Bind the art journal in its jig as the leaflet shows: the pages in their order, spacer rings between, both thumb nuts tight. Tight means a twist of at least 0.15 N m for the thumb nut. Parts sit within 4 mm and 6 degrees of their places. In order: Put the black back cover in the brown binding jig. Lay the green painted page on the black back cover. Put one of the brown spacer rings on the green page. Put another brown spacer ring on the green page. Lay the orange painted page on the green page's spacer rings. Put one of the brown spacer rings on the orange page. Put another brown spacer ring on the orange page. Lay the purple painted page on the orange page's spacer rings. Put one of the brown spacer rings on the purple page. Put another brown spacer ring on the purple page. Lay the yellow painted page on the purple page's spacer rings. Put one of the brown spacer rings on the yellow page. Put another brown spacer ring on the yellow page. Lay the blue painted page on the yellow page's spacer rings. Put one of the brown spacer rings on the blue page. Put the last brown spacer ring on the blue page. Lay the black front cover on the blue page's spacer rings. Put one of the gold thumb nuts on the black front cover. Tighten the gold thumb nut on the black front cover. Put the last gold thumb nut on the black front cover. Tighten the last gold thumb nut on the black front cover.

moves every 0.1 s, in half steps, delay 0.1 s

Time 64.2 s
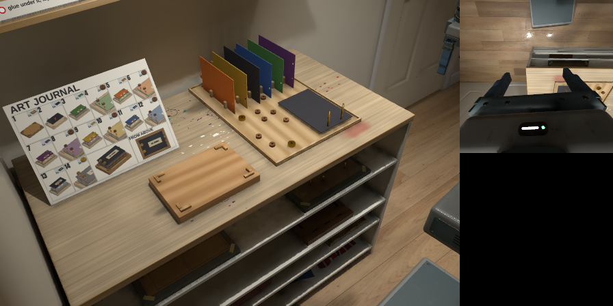C541 R649647513500600501424500435110e663544438

hold
B499500503
B498500510
B495500520
B492500531
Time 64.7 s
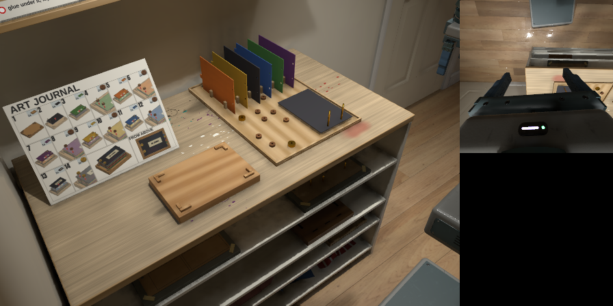C541 R648647513500600501425500434110e663544438

R500500498 B490500541
B488499550
R498500500 B486499557
B484499563
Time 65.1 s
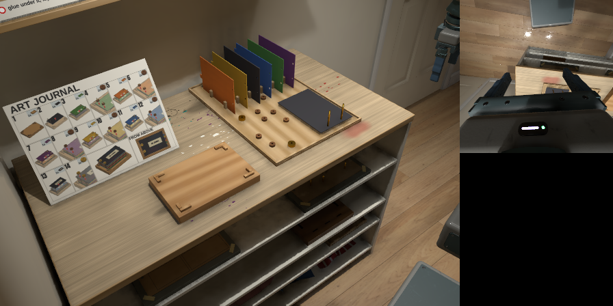C541 R639647505500600501434500425110e663544434

B483499569
B482499575
R500500498 B481498579
B480498582
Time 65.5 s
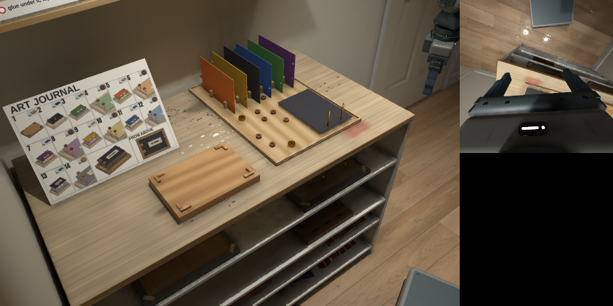C541 R626647490500600500451500413110e665544426

B479498583
B479498582
B480498581
B481498578
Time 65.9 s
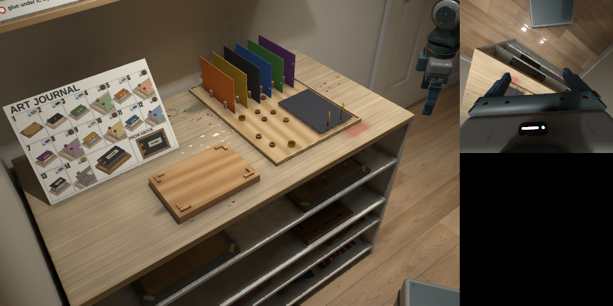C541 R616647472499600500470500404110e668544417

B482498574
B483498569
B484499563
B485499556
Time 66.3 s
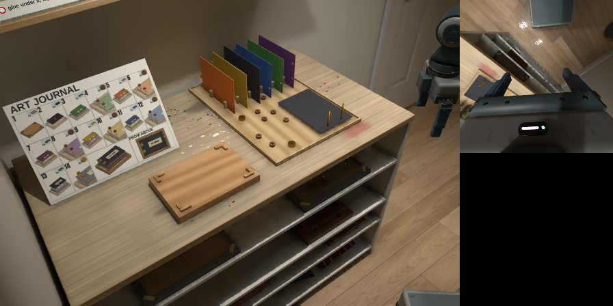C541 R610647450499600500495500400110e674544409

B488499549
R500500502 B490499541
B492499531
B495499522
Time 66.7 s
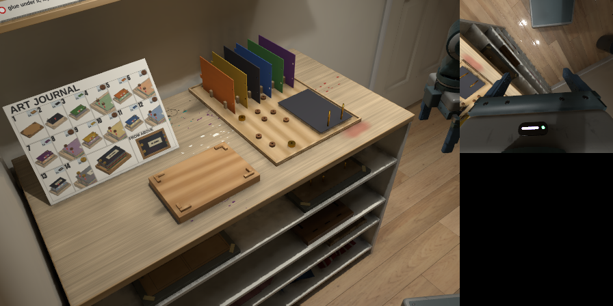C541 R609647437499600500509500400110e678544405

B498499512
R498500502 B501499505
B508499503
B516500505
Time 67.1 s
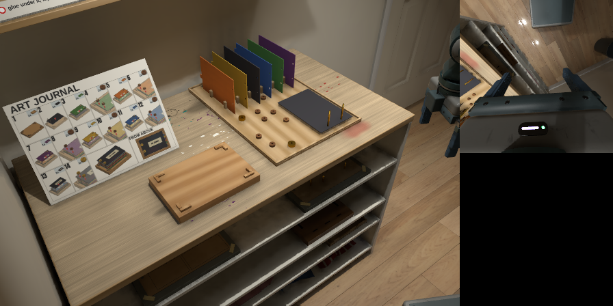C541 R609647435499600500512500401110e679544404

B525500510
B534500515
B542500518
B549501521
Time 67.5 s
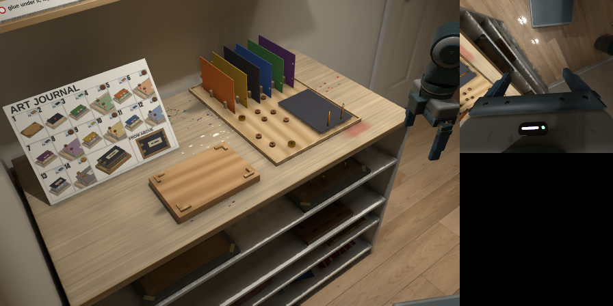C541 R597647432499600500513500401110e669544403

R498500498 B555501524
B560502524
B564502524
B568502525
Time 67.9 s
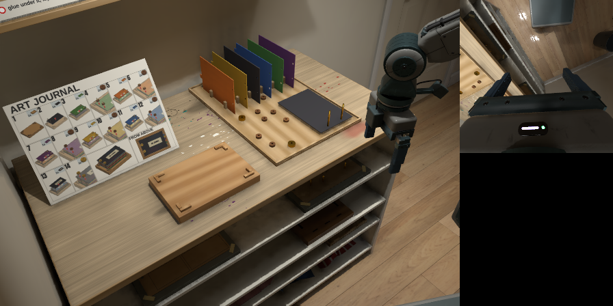C541 R575647423499600500518500402110e647544398

B571502525
B572503526
B572503525
B572503523
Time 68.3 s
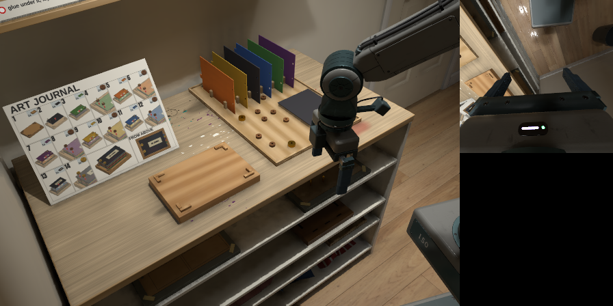C541 R544647410499600500525500403110e618544390

B570502520
B567502520
B562502518
B557502518
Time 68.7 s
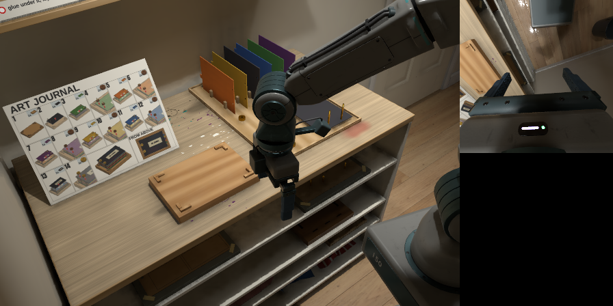C541 R511647392499600500533500405110e589544379

B551502514
B545501512
B537501509
B529501508
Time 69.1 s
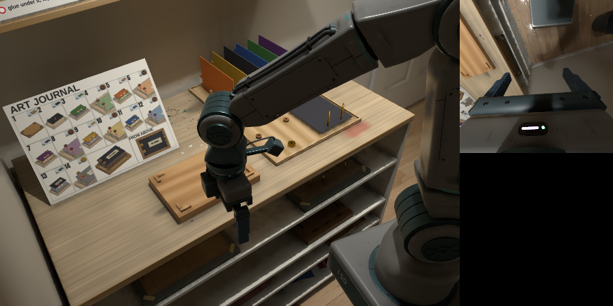C541 R491647380499600500537500407110e568544370

R502500502 B520501506
B512501502
B504501499
B501501495
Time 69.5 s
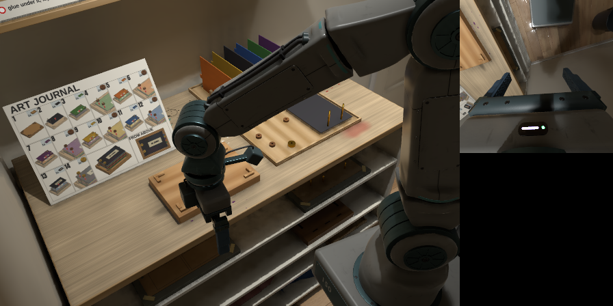C541 R484647376499600500538500408110e560544366

B502501488
B505501480
B506501470
B508500462
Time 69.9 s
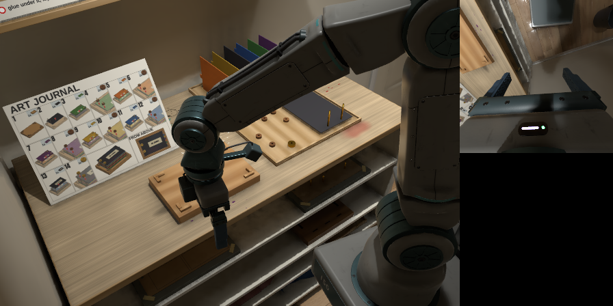C541 R483647379499600500535500406110e559544367

B509500454
R498500502 B511500448
B512500441
B513500434
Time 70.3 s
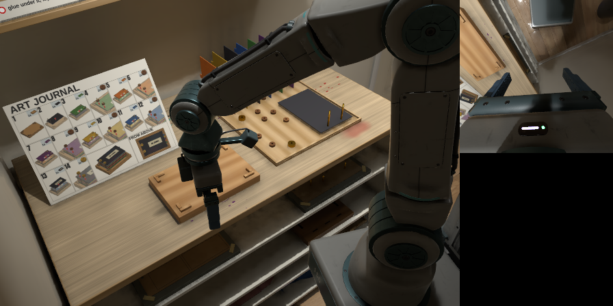C541 R481647392499600500522500402110e555544369

B514500427
B516499423
B517499418
R500500500 B517499415
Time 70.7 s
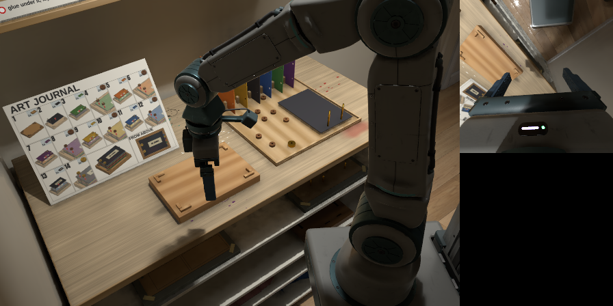C541 R482647412499600500502500400110e550544374

B518499412
B518499410
B518499408
B518499408
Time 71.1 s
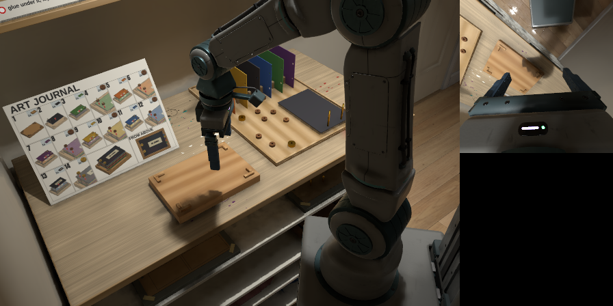C541 R487647431499600500481500402110e544544381

R502500502 B519499409
B519499410
B518498411
B517498414
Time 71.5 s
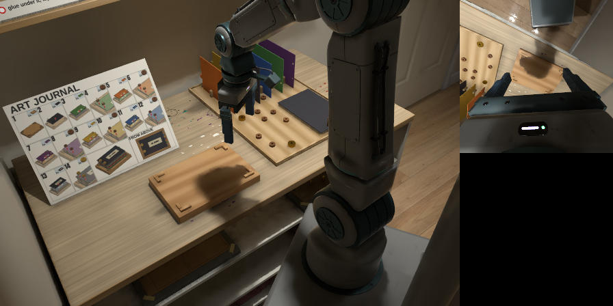C541 R498647452500600500457500410110e541544389

B516499419
B516499425
B515499429
B514499434
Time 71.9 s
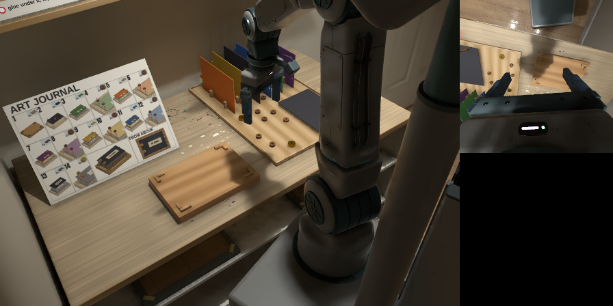C541 R512647468500600501437500422110e540544397

B512499441
R500500498 B510499449
R498500498 B509499456
B508499464
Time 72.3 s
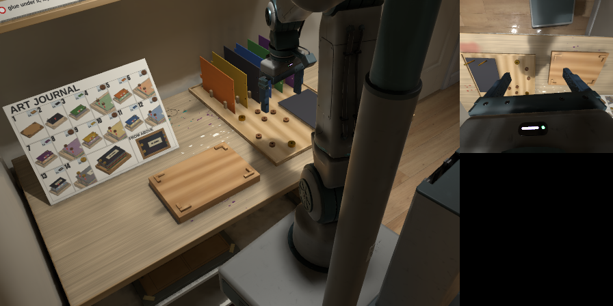C541 R527647479500600501424500435110e540544403

B506499472
B504499481
B503499489
R498500500
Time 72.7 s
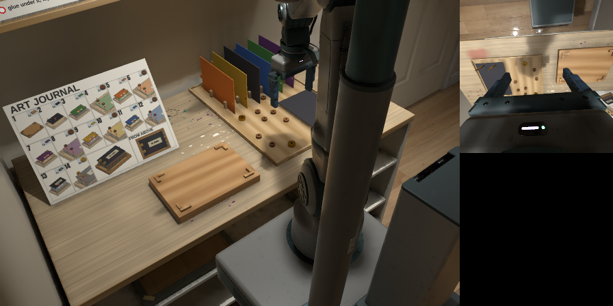C541 R533647482500600501419500441110e541544406

R498500500
hold
hold
hold
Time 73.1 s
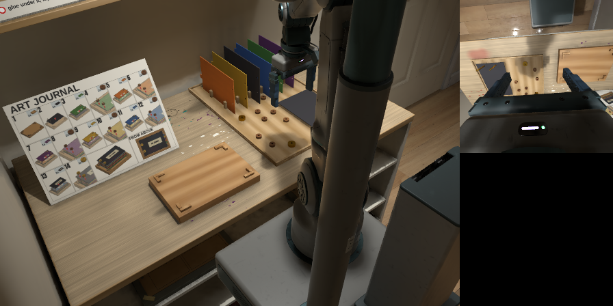C541 R533647482500600501419500442110e541544406

B502500499
B512500497
B525500493
B532500492
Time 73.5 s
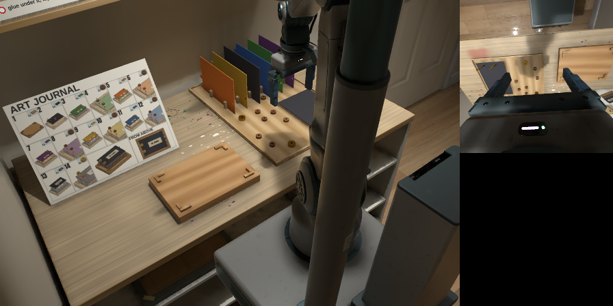C541 R532646484500600501418500442110e540544408

B527500493
B513500497
hold
hold
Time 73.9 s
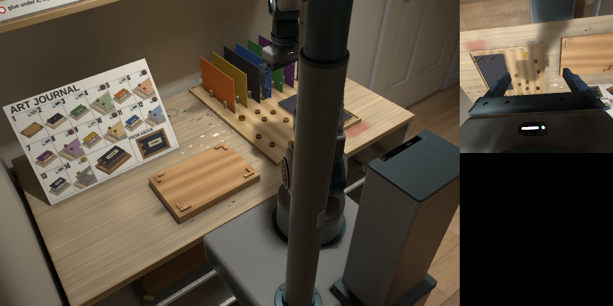C541 R528647493500600500417500444110e534544417

hold
hold
hold
hold
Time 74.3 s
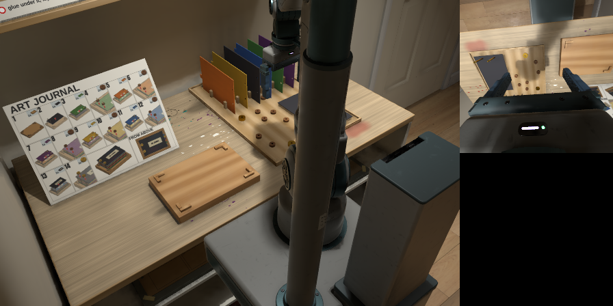C541 R528647492500600501418500443110e535544416

R505504503
R512510508498500498500
R524520517493500495500
R539530528490500492500
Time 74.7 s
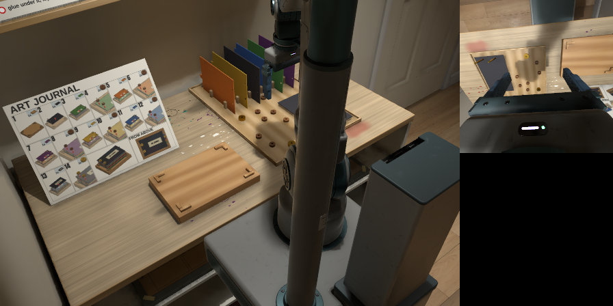C541 R530648493500600500418500443110e535544418

R553542537486500491500
R563550543483500489478
R568556546483500487500
R570556548483500487500
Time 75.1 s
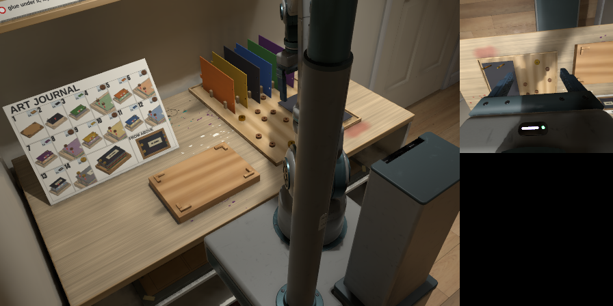C541 R542658502508599488418500443088e535548434

R570556548483500487500
R570556548483500487500
R570556548482500485500
R570554548482500485500
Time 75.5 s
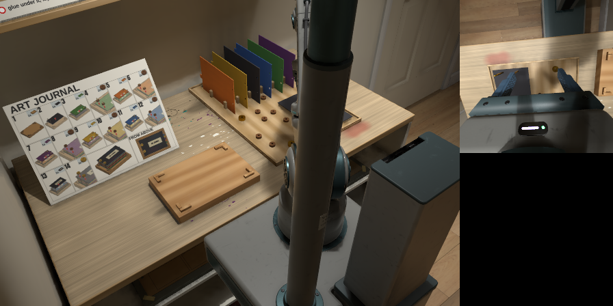C541 R555668511515596477417499444088e536559455

R568554548483500487500
R565552545483500489500
R558544538487500489500
R546534531490500490500
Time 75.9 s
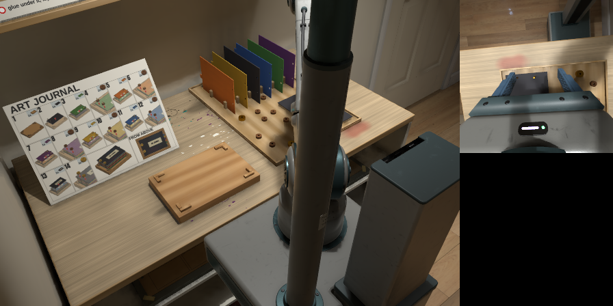C541 R570680521524590464417499444088e539574473

R529522520492500493500
R517514513
hold
hold
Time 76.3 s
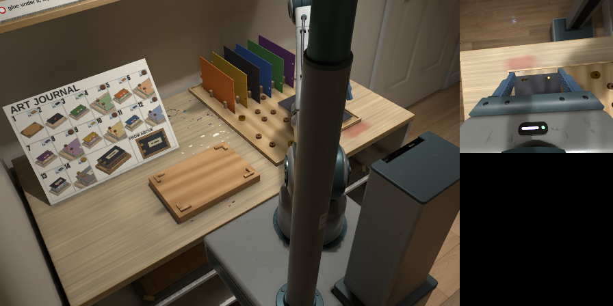C541 R577685526528587459417500444088e541584481

hold
R500500500
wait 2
R502524502500498500500
R504548501
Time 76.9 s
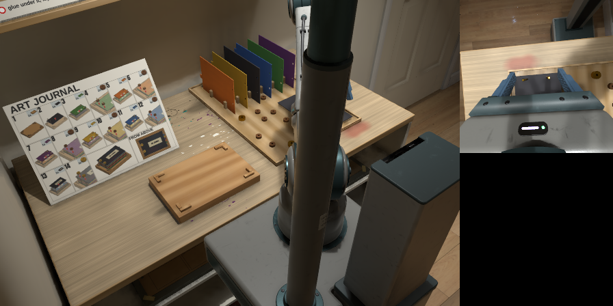C541 R577685526528587459417500444088e541584481

R502564502
R500562500
R500548500
R500530500
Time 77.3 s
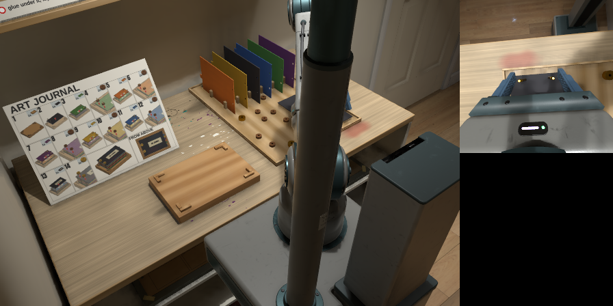C541 R577695526528587459418500443088e542590485

R500514500
R500504500
hold
R500500500500500500460
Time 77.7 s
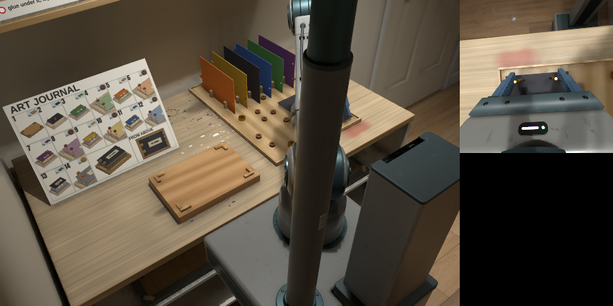C541 R577701526528587459418500443088e542593486

R500500500500500500460
R500500500500500500460
R500500500500500500490
R500500500500500500490
R500500500500500500490
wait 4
R500494498
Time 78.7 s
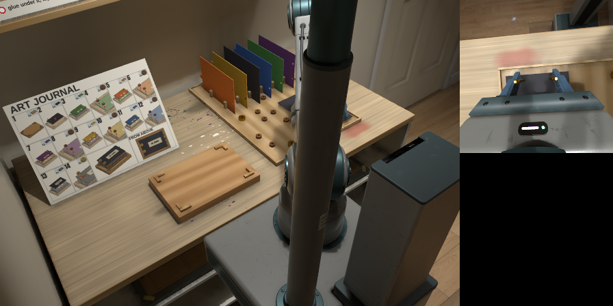C541 R577701526528587459418500443067e542593486

R497490495
R486482485500504500500
R475476471500510500500
R459470452500516500500
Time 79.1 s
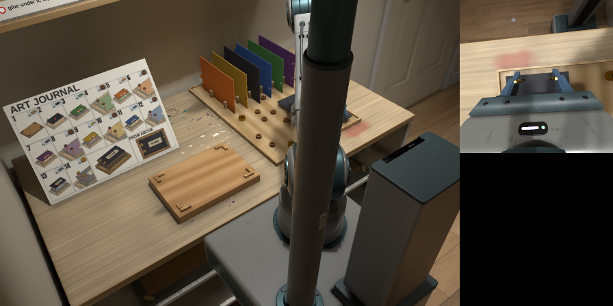C541 R576699524528587458417500445067e541591485

R444470435500522500500
R434472425500526500500
R429476420500528500500
R425482420500530500500
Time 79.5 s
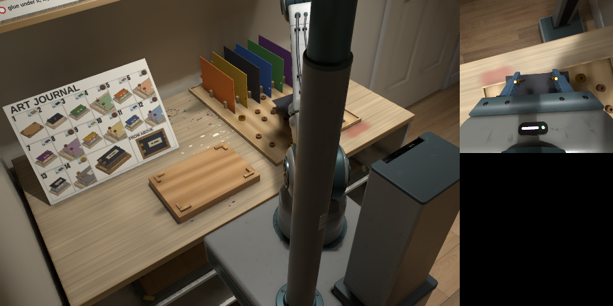C541 R564693510521587455409501459067e536580478

R421484421500530502500
R418486424498530502500
R416488427498532500500
R414490429500532500500
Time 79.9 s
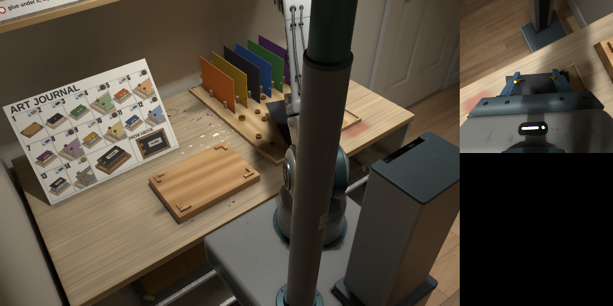C541 R547690493510587451402500480067e531571470

R413490429500532500500
R409490432500534502500
R408492438500534502500
R405494441500534500500
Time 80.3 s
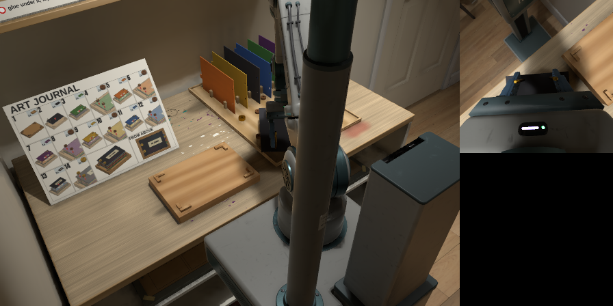C541 R531688480500587450400500501067e526564461

R403496444500534500500
R402498448500534500500
R401498452500534502500
R398498457500534502500
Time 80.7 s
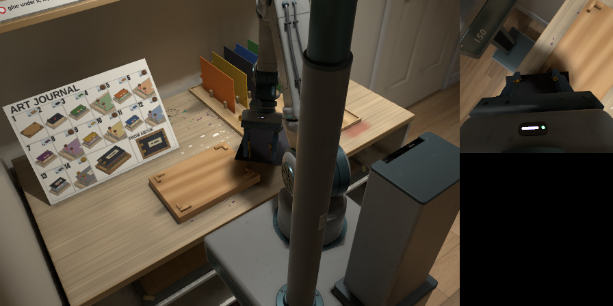C541 R508687467486587452404501529067e521560454

R395500460502534500500
R394500464502534500500
R393502469500536502500
R394504474500536502500
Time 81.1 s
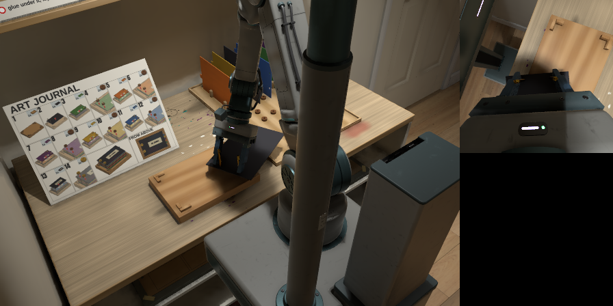C541 R485687458475587457415501552067e516557449

R393508479502536502500
R392514483502534502500
R395516489500534500500
R406516494500530500500
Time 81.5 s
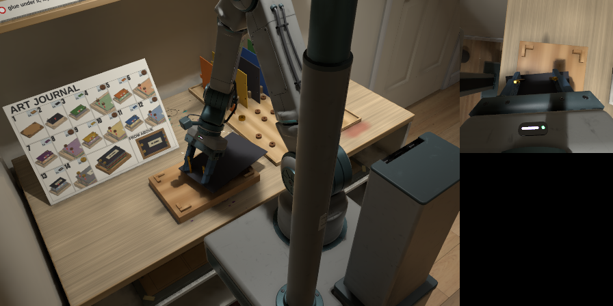C541 R463690454464587465431500572067e509558447

R423514497502524502500
R451508499502516502500
R471504500500508500500
R486502501500504500500
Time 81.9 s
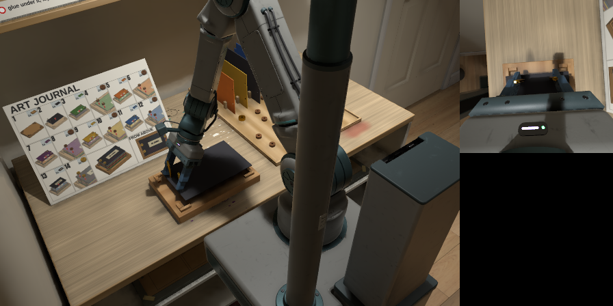C541 R449692453459587471443500582067e503561448

hold
hold
hold
hold
hold
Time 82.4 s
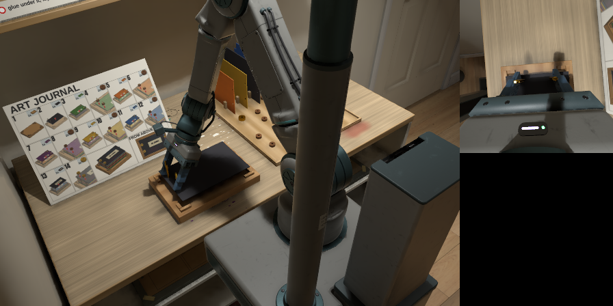C541 R448693453459587472444500583067e502562448

hold
R500504498
R497510497
R497516495
R497518495
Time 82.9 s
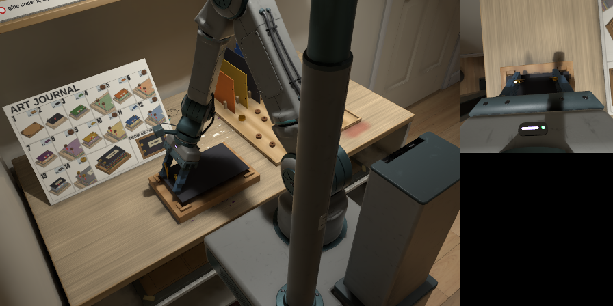C541 R447694453459587472444500583067e501563449

R499518496
R500518498
R500512500
R500506500500500502500
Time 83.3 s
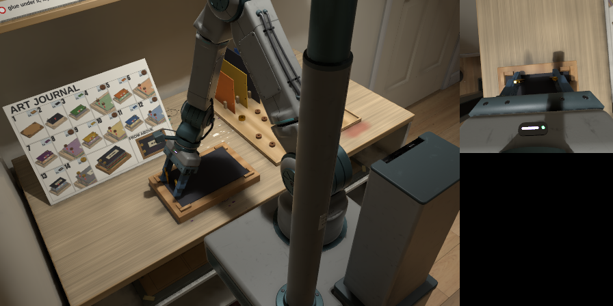C541 R447698452459587472444500583067e500565452

hold
R500504500
R500504500
hold
R500504500500500498520
hold
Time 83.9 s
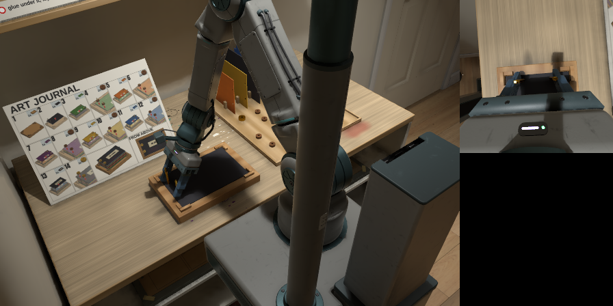C541 R447698452458586472444499583067e501566453

hold
hold
R500496500
R500482500
